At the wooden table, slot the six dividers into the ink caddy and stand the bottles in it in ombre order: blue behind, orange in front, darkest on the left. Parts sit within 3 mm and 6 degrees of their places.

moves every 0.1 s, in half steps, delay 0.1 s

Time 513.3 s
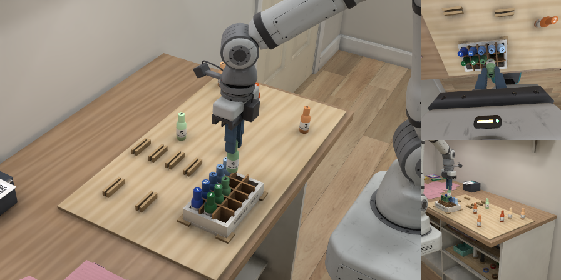C535 R522688505500600500552500585015e600581499

R502524500
hold
hold
hold
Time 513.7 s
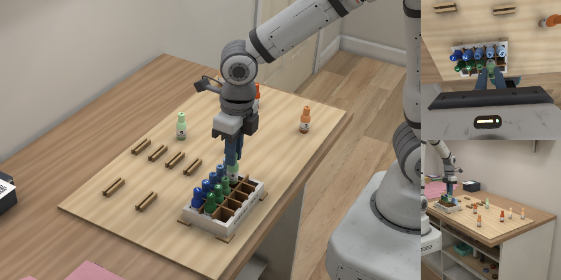C535 R522693505500600500552500585015e598581499

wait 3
R500508498
R502516498
R502520500
R502522500
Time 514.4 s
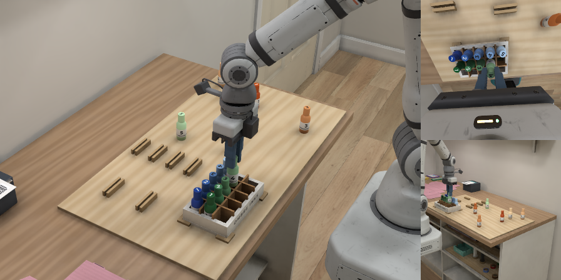C535 R522696505500600500552500585015e597582500

R500528500
R500534500
R500532500
R500526500
